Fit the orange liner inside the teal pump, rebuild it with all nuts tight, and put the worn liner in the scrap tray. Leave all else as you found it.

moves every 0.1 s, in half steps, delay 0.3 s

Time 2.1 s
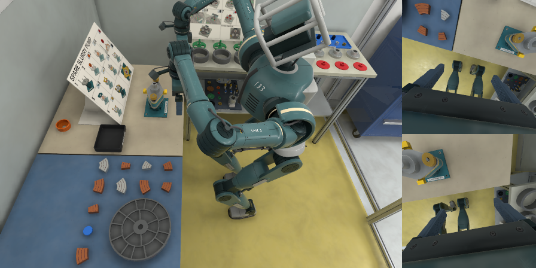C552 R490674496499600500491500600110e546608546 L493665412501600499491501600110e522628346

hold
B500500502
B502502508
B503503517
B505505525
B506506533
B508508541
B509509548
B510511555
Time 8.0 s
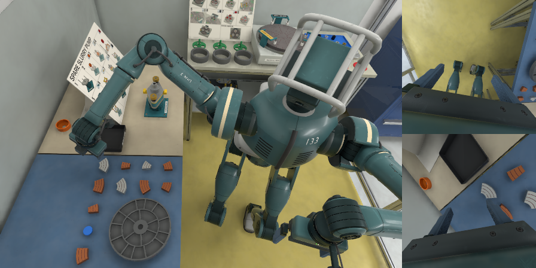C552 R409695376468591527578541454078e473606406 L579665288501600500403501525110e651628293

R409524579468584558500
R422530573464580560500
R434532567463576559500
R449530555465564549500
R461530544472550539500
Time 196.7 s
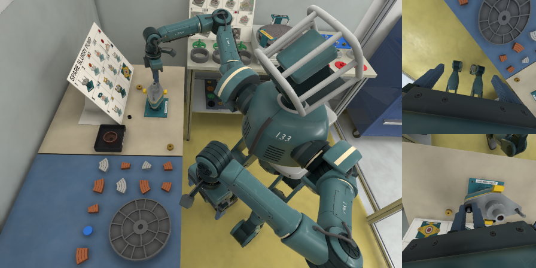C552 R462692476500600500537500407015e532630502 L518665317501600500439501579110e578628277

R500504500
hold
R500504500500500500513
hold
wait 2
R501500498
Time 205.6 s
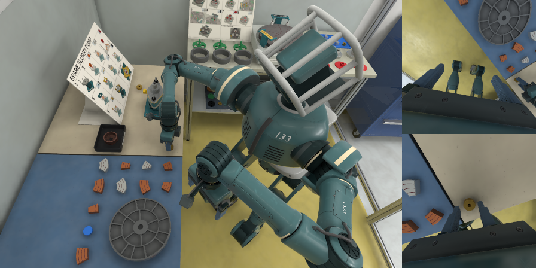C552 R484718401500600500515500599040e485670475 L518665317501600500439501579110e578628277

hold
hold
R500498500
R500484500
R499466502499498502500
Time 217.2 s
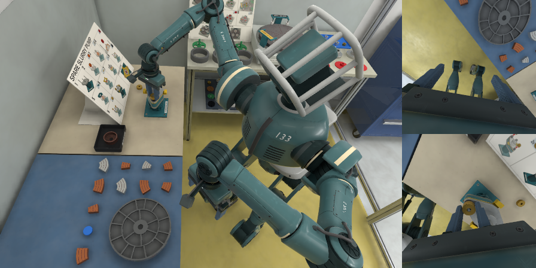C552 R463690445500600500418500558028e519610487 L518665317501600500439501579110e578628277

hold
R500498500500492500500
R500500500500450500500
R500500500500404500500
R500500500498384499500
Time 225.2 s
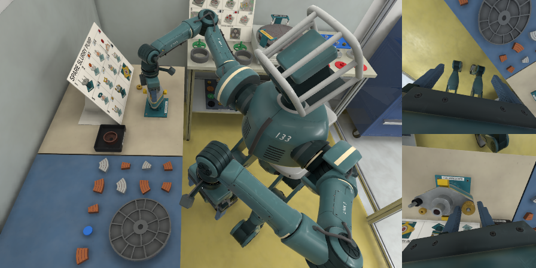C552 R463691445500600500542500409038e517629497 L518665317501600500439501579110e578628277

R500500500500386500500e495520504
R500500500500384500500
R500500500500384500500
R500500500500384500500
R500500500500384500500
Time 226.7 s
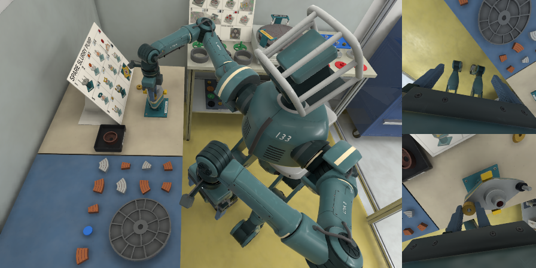C552 R463691446500600500514500599028e515639499 L518665317501600500439501579110e578628277

R498500496500624500500
R498500496500624500500
R498500496500622500500
R498500496500622500500
R498500496500624500500
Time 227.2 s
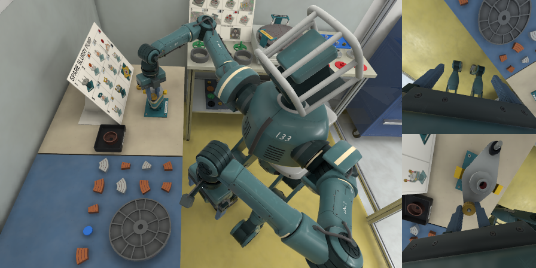C552 R463691446500600500587500550028e515637499 L518665317501600500439501579110e578628277

R498500496500622500500e499492497
R498500496500624500500
R498500496502624501500
R498500496502622501500
R497500498502622501500
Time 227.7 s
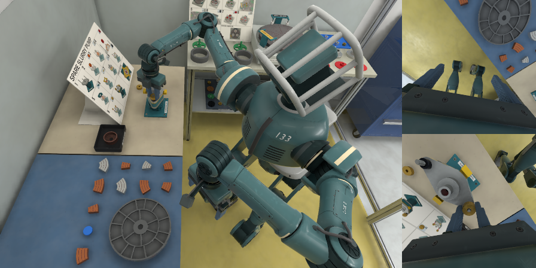C552 R463691446501600500583500444028e516633498 L518665317501600500439501579110e578628277

R497500498501622503500
R497500498502622501500
R497502498502622501500e500482493
R497502498502624501500
R497502498502622501500
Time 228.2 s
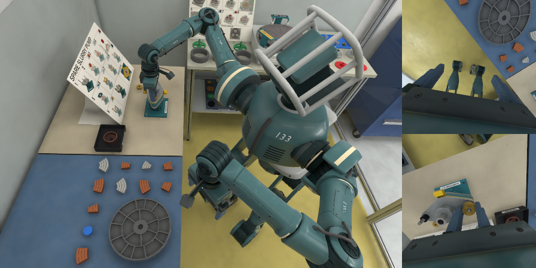C552 R463691446500600500485500401028e517628497 L518665317501600500439501579110e578628277

R498502499503624499500
R498502499501618498500
R497502501500578500500
R497500501500530500500
hold
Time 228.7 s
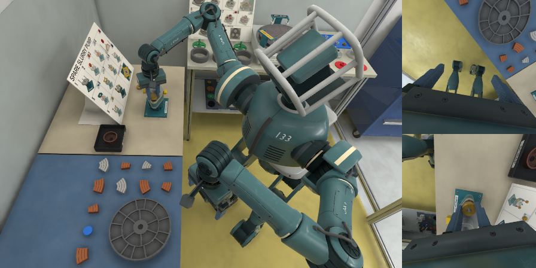C552 R463691445500600500405500468029e518621494 L518665317501600500439501579110e578628277

R498500499
R498500499500510500500
R498500499502550501500
R498500499502586501500
R498500499500570500500
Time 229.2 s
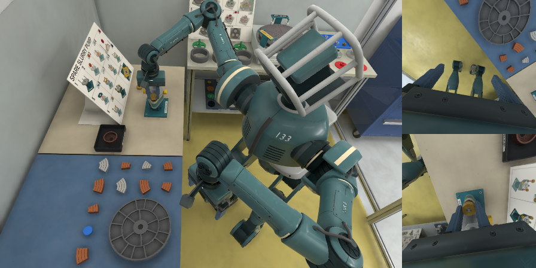C552 R463691445500600500400500492028e518618493 L518665317501600500439501579110e578628277

R499500502
hold
hold
R499500502500500500512
hold
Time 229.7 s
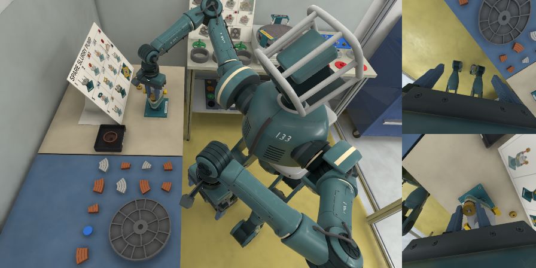C552 R463691445500600500406500535029e519614490 L518665317501600500439501579110e578628277

hold
hold
R501490498
R500474500
R498462503500490500500e509502504
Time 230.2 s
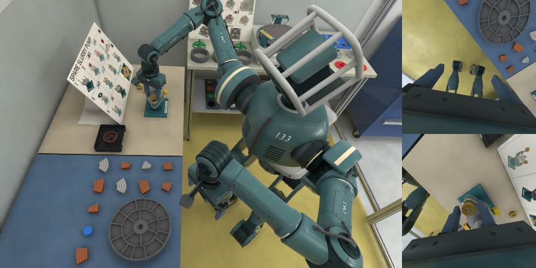C552 R463691445500600500406500535040e519614490 L518665317501600500439501579110e578628277

R495462511500470500500
R485472526500444500500
R474488545500416500500
R465498563500396500500
R456502577500390500500
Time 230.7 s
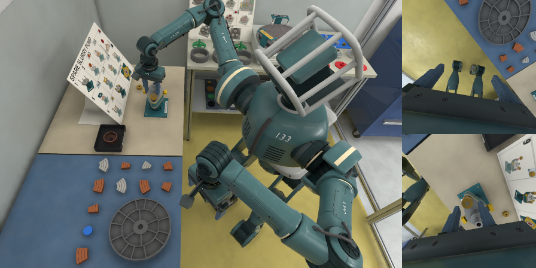C552 R462683447500600500402500520040e521614491 L518665317501600500439501579110e578628277

R456502581500392500500
R456502581500392500500
R457514579502396501500
R457540579502396501500
R458568578500396500500
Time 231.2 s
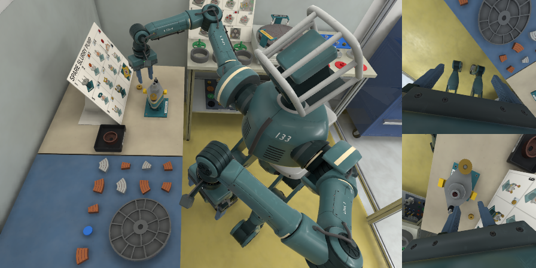C552 R452682466500600499427499432040e520624496 L518665317501600500439501579110e578628277

R456592577500396500500
R459606572500396500500
R469604557499400502500
R478590540501414503500
R488564521501446503500
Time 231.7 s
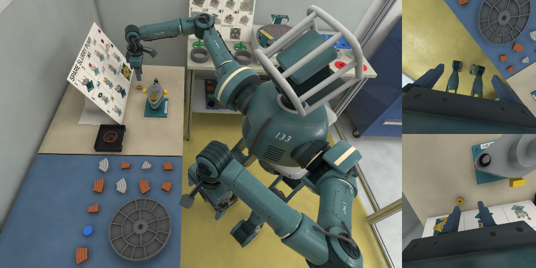C552 R440699487501600499515499401040e514634498 L518665317501600500439501579110e578628277

R496540507502478501500
R501516503502494501500
hold
R500500500
hold
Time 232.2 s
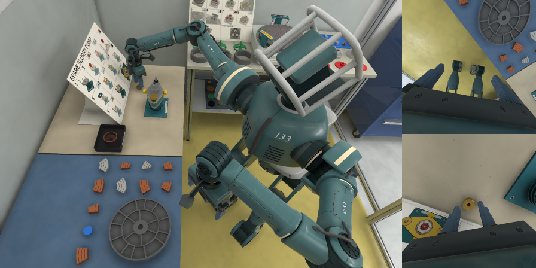C552 R436717495500600500563500422040e508641496 L518665317501600500439501579110e578628277

R498504499
R498516499
R500526500
R500524500
R500516500500500500460
hold
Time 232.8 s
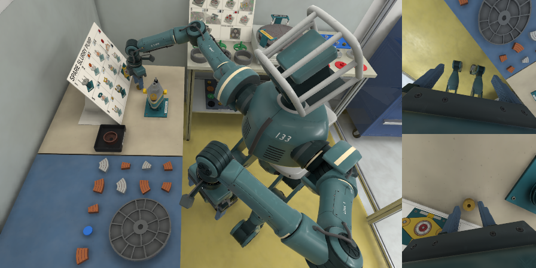C552 R436718495500600500563500422040e508642496 L518665317501600500439501579110e578628277

hold
hold
R500494500
R500478500e507500504
R501452498500488500500e514494507
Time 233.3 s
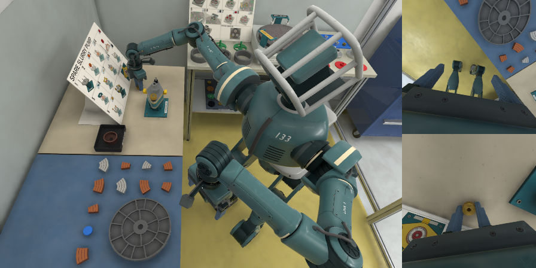C552 R436722495500600500563500422028e507643496 L518665317501600500439501579110e578628277

R506418494500458500500e525482509
R515394488500428500500e531476511
R528382480498406499500
R539388473498396499500
R548410465498392499500
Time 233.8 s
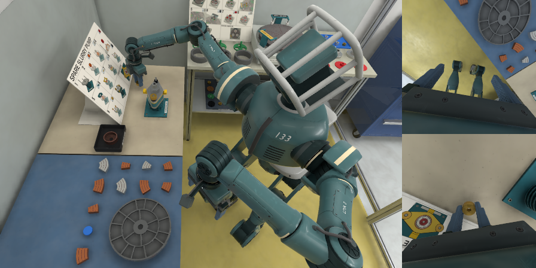C552 R437712494500600500573500432028e510641497 L517665317501600500439501579110e578628277

R554438459498390499500
R557470458498390499500e542496513
R556492460498390499500e542504513
R552502462499392497500e534506511
R547502466499392497500
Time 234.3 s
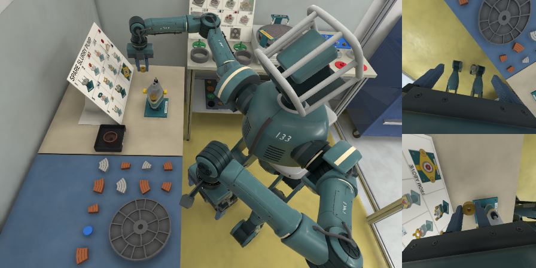C552 R448686486499600500598501521028e521634500 L518665317501600500439501579110e578628277

R534500475498396499500
R524500482498408499500
R513502492500444500500
R505502496500474500500
hold
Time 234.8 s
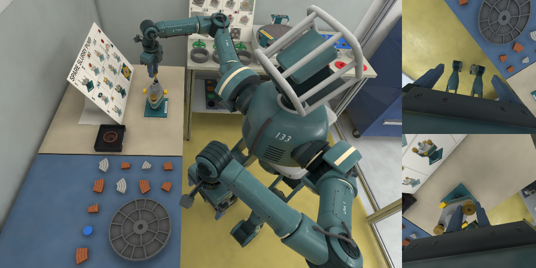C552 R461685477500600500533500594028e530635503 L518665317501600500439501579110e578628277

hold
R500512500500472500500
R500524500500450500500
R500526500500462500500
R500518500
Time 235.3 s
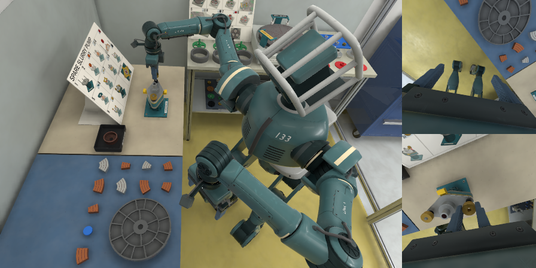C552 R462685476500600500507500600028e531636504 L518665317501600500439501579110e578628277

R500508500
hold
hold
R498504499500550500500e497504501
R498504499500600500500
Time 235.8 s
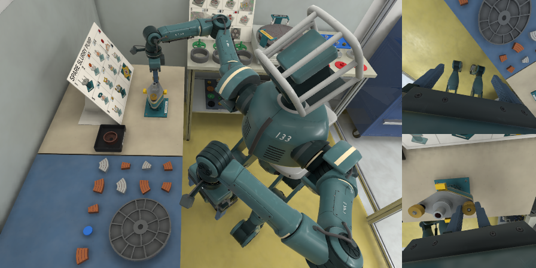C552 R462690476500600500482500598028e532637504 L518665317501600500439501579110e578628277

R498504499500618500500
R498504499500620500500
R498504499500620500500
R498504499500620500500
R498504499500620500500e499486494
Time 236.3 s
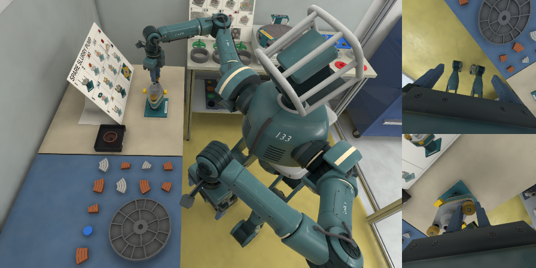C552 R462690476500600500548500588028e532635504 L518665317501600500439501579110e578628277

R498504499501620498500
R498504499501620498500
R498504499503622499500
R498504499503622499500
R500504500500620500500e500480493
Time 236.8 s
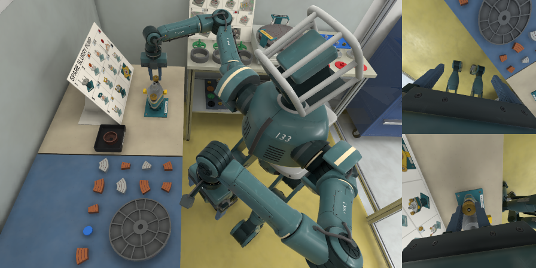C552 R462690476500600500600500497028e532631502 L518665317501600500439501579110e578628277

R500504500500620500500
R500504500500620500500
R500506500500620500500
R500506500501620498500
R500506500501620498500
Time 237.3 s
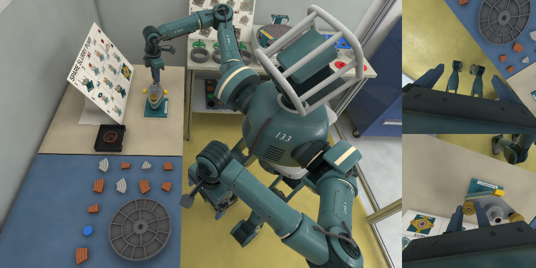C552 R462690476500600500541500409028e532624500 L518665317501600500439501579110e578628277

R500506500501620498500e495472482
R502506501501622498500
R502506501501622498500
R502506501502620497500
R502506501502620497500
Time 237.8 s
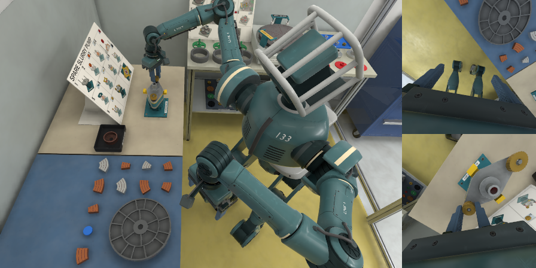C552 R462690476499600499437499422028e532616495 L518665317501600500439501579110e578628277

R502506501502620497500e488464468
R502506501502620497500e491476477
R502506501502620497500e492480480
R503506502501614498500
R503506502501572498500
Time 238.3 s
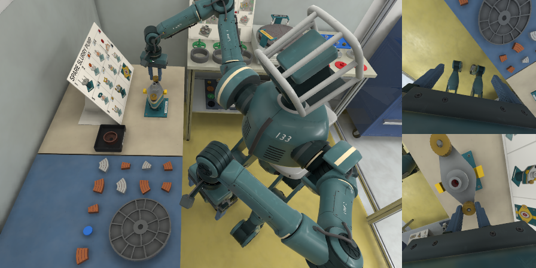C552 R462690476499600500402499521028e530606488 L518665317501600500439501579110e578628277

R503506502501528496500
hold
R502506501501502498500
hold
hold
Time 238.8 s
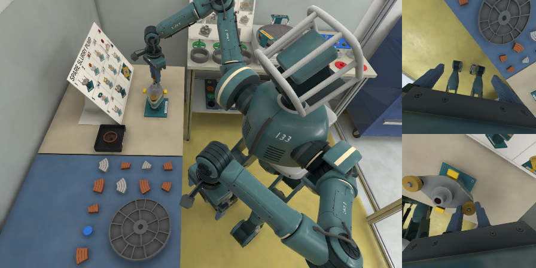C552 R462690476499600500435500576028e528601482 L518665317501600500439501579110e578628277

R500504500501502498510
R498500499499494497500
R497498498498454499500
R498498499500410500500e510534536
R500500500500392500500
R500500500500388500500
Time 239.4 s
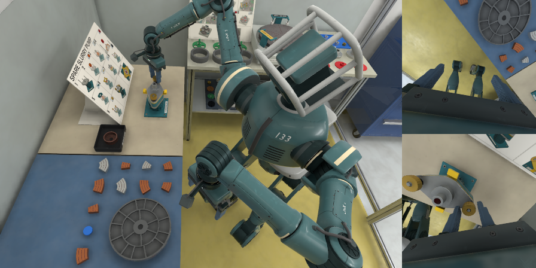C552 R462690475500600500430500572038e528601483 L517665317501600500439501579110e578628277

R500500500499388502500
R500500500498388499500
R498500499500386500500
R498500499499388502500e505538525
R501500498500386500500
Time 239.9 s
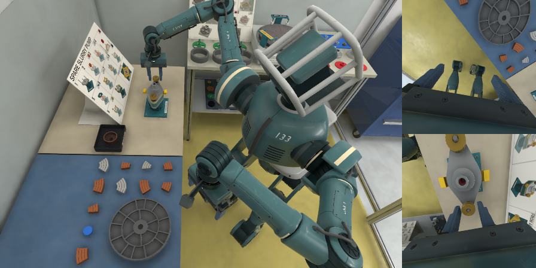C552 R462690475500600500402500479038e531610491 L518665317501600500439501579110e578628277

R500500500500388500500
R500500500500388500500
R500500500498388499500
R500500500498386499500
R497500501500386500500e500530514
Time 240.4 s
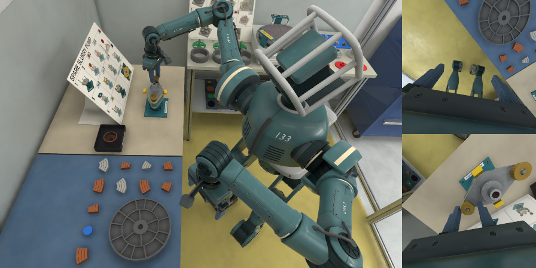C552 R462690475500600500471500404038e531620497 L518665317501600500439501579110e578628277

R498500499500388500500
R501500498498388499500
R500500500498386499500
R499500502499386502500
R500500500500386500500e500524507
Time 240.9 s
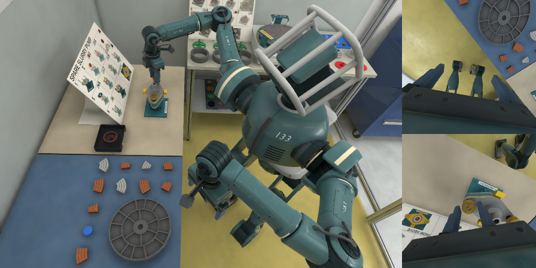C552 R461690475500600500568500427038e531627501 L518665317501600500439501579110e578628277

R500500500500390500500
R500500500500388500500
R500500500500394500462
R500500500498434499500
R500500500498476499500
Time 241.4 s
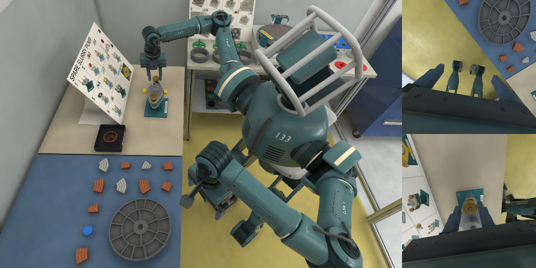C552 R461690475500600500597500524038e531632502 L518665317501600500439501579110e578628277

hold
R495500497502510501500
R495500497502552501500e496498499
R495500497500596500500
R495500497499616502500
